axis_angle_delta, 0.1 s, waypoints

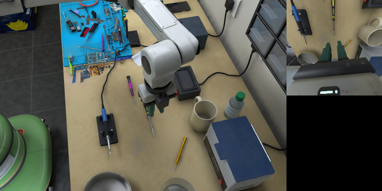R 753 -260 162, 0 1 -100, 99 17 0, 22. Camera 629 -639 821, 12 55 -83, 98 -22 0

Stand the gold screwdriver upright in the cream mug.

position: 3.7 -2.9 -4.5; rotation: -0.03 0.00 -1.00 17.3
